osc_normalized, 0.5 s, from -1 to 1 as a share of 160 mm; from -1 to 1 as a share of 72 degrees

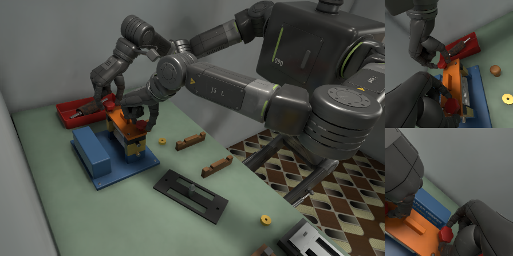R 604 -158 143, 0 0 -100, 97 25 0, 18, tips 14 24 124, 15 71 125, 7 45 63, -10 41 57, -22 41 52. L 546 -42 142, 0 1 -100, -55 84 0, 19, tips 16 -24 124, 16 -70 126, 6 -44 64, -10 -41 57, -22 -40 52. Base. Camera 725 467 544, -45 -66 -60, -87 47 14

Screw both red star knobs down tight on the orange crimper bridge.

[-0.004, -0.002, -0.001, 0.000, 0.000, 0.681, 0.52, 0.005, -0.016, 0.000, 0.006, 0.005, 0.000, -0.003, -0.006, 0.047, 0.003, -0.011, 0.043, 0.000, -0.006, 0.028, 0.004, 0.001, -0.001, 0.004, 0.000, 0.675, 0.51, -0.010, 0.009, 0.000, -0.007, -0.008, 0.000, 0.000, 0.005, 0.062, 0.001, 0.007, 0.037, 0.005, 0.008, 0.041, 0.000, 0.000, 0.000]
